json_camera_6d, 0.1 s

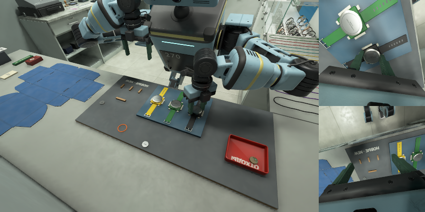R -98 -239 681, 5 70 71, 89 29 -35, 110. L 153 11 604, 5 70 71, 92 -31 23, 46. Base. Camera 493, -5 -70 -71
{"right": {"position": [-0.098, -0.239, 0.681], "rotation": [0.446, -0.656, 0.609, 0.893, 0.285, -0.347], "gripper": 0.110}, "left": {"position": [0.153, 0.011, 0.604], "rotation": [-0.382, -0.643, 0.663, 0.922, -0.308, 0.233], "gripper": 0.046}, "base": [0.000, 0.000, 0.000]}

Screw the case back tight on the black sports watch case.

{"right": {"position": [-0.098, -0.239, 0.681], "rotation": [0.446, -0.655, 0.610, 0.894, 0.285, -0.347], "gripper": 0.110}, "left": {"position": [0.152, 0.011, 0.603], "rotation": [0.061, -0.713, 0.698, 0.997, 0.006, -0.080], "gripper": 0.036}, "base": [0.000, 0.000, 0.000]}
